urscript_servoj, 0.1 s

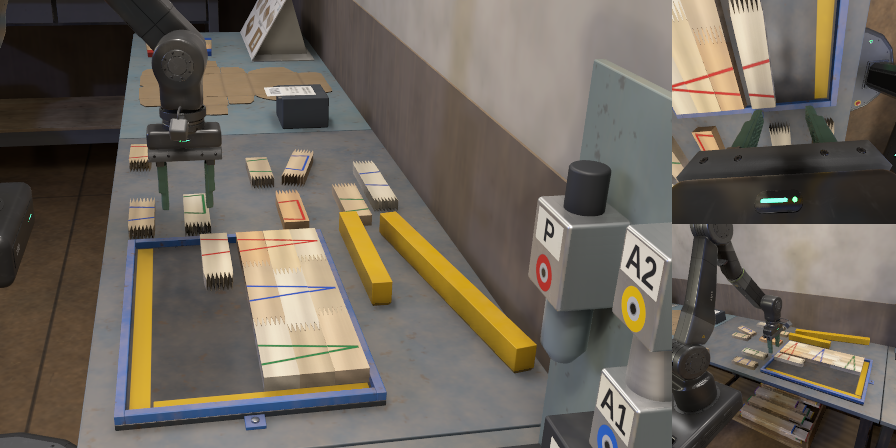R joints 7 33 105 0 42 83, 446 -114 95, 0 0 -100, -100 -1 0, 57. Torso joints 500. Base. Camera 446 -1389 619, 17 90 -41, 98 -17 2
servoj([0.1230, 0.5730, 1.8335, -0.0020, 0.7334, 1.4417])
rq_move(122)
set_torso([0.500])
set_base([0.000, 0.000, 0.0000])

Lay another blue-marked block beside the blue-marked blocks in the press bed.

servoj([-0.0192, 0.5070, 1.9607, 0.0031, 0.6742, 1.5802])
set_base([0.000, 0.000, 0.0001])
